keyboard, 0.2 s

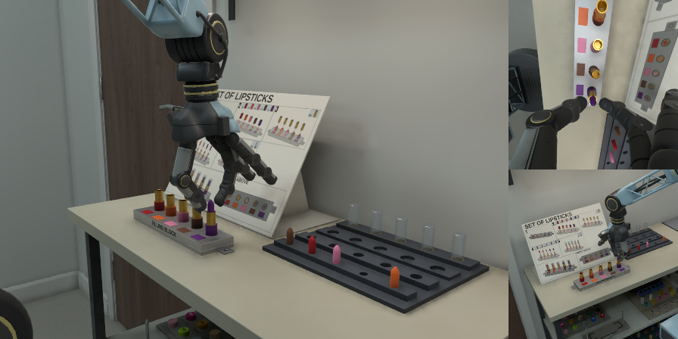R -80 235 868, 6 100 5, 75 -8 65, 20, tips 0 -23 176, 30 121 160, 0 21 178, -30 124 158. Camera 327, 0 21 98, 100 0 0

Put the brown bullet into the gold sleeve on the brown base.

> d23 r21 s21 index 0 1 -1
